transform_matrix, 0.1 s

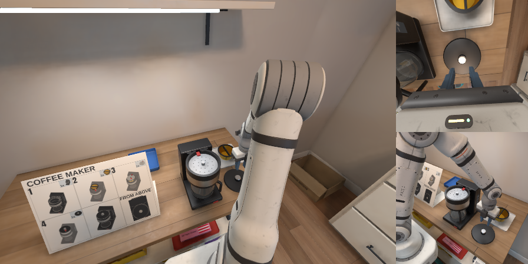R 415 -231 125, 0 0 -100, 1 -100 0, 34. Base. Camera 6 124 731, 75 -24 -62, -30 -95 0
matrix: 1.000 0.008 0.003 0.415 0.008 -1.000 0.002 -0.231 0.003 -0.002 -1.000 0.125; gripper: 0.034
base: 0.000 0.000 0.000

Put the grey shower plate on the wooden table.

matrix: 1.000 0.008 0.000 0.416 0.008 -1.000 0.005 -0.226 0.000 -0.005 -1.000 0.179
